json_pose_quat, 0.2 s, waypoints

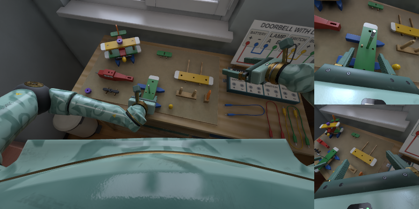R 454 -322 1020, 71 41 -57, 50 -87 0, 110. L 396 45 865, 75 -18 -64, -23 -97 0, 70. Base. Camera 104 -1 1419, 41 0 -91, 0 -100 0
{"right": {"position": [0.454, -0.322, 1.020], "rotation": [0.122, -0.856, -0.229, -0.448], "gripper": 0.110}, "left": {"position": [0.396, 0.045, 0.865], "rotation": [0.048, 0.898, -0.107, 0.424], "gripper": 0.070}, "base": [0.000, 0.000, 0.000]}

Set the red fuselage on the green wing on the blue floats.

{"left": {"position": [0.388, 0.044, 0.927], "rotation": [0.046, 0.895, -0.109, 0.429]}, "base": [0.000, 0.000, 0.001]}
